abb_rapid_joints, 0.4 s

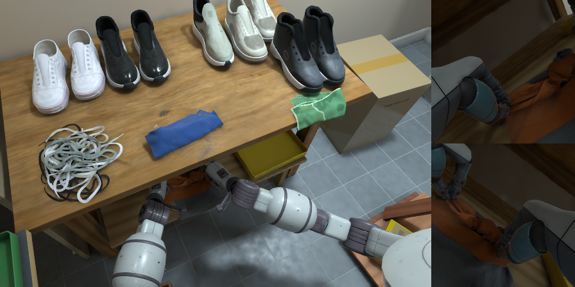R joints 72 10 -47 96 -15 -62 47, 858 103 390, 37 5 -93, 92 13 37, 0, tips 21 51 154, 31 62 155, 6 60 153. L joints 80 51 -51 92 27 -26 36, 920 292 392, 39 -11 -92, -88 26 -40, 0, tips 22 -47 154, 31 -64 155, 6 -61 153. Torso joints 89. Base. Camera 342 345 1495, 50 -25 -83, -43 -90 1
T_ROB_R: MoveAbsJ [71.7,9.8,-47.2,96.0,-14.5,-61.9,47.1], vmax, fine, tool0;
T_ROB_R: g_MoveTo 0.0;
T_ROB_R: Set_thumb [20.6,51.4,153.6];
T_ROB_R: Set_index [30.6,62.5,154.8];
T_ROB_R: Set_middle [5.6,59.7,152.9];
T_ROB_L: MoveAbsJ [80.0,51.3,-51.3,92.0,26.5,-25.6,36.5], vmax, fine, tool0;
T_ROB_L: g_MoveTo 0.0;
T_ROB_L: Set_thumb [21.6,-46.7,153.5];
T_ROB_L: Set_index [30.5,-63.9,155.3];
T_ROB_L: Set_middle [6.5,-60.7,153.2];
Set_torso [89.3];
Set_base [0.0,0.0,0.0];

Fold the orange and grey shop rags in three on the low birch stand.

T_ROB_R: MoveAbsJ [74.3,13.8,-47.3,98.8,-6.0,-60.1,42.2], vmax, fine, tool0;
T_ROB_R: g_MoveTo 35.0;
T_ROB_R: Set_thumb [21.4,29.5,152.9];
T_ROB_R: Set_index [29.9,85.8,154.5];
T_ROB_R: Set_middle [6.1,86.0,154.5];
T_ROB_L: MoveAbsJ [80.0,51.2,-51.3,91.9,26.5,-25.5,36.5], vmax, fine, tool0;
T_ROB_L: Set_thumb [24.6,-74.9,142.1];
T_ROB_L: Set_index [28.5,-43.2,146.4];
T_ROB_L: Set_middle [6.8,-54.2,149.8];
